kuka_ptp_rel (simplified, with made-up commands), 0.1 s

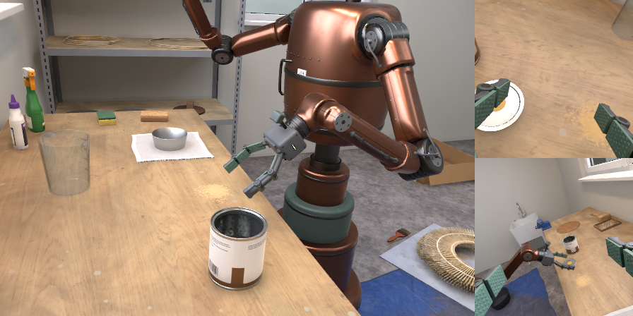R joints 48 46 -5 107 -68 69 -23, 489 -73 1371, 13 97 -18, 99 -15 -8, 138. L joints -3 37 21 117 -139 68 3, 551 438 965, 77 3 -64, 4 -100 1, 122. Torso joints 457. Camera 855 1224 1391, -33 -86 -40, -94 33 6

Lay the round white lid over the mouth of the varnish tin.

L: PTP_REL {A1 -0.68, A2 0.37, A3 1.32, A4 -1.32, A5 0.01, A6 -0.67, A7 0.08}
